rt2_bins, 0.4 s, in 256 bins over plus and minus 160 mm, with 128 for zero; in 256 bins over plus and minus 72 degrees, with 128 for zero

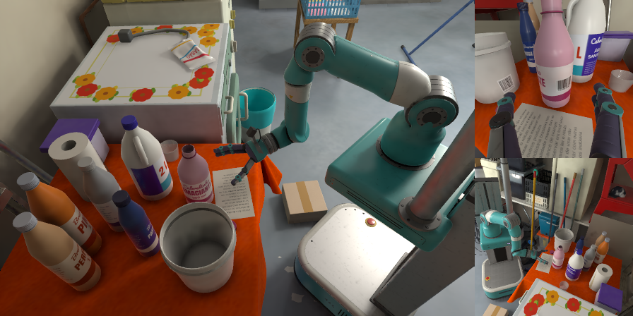R 390 362 801, 31 93 -21, 95 -32 0, 106, tips 0 -63 122, 10 62 123, -10 62 123. Camera -68 696 1462, 52 -42 -74, -68 -74 -5

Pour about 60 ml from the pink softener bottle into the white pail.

0 138 156 121 128 127 128 0 128 128 128 128 128 128 128 128 128
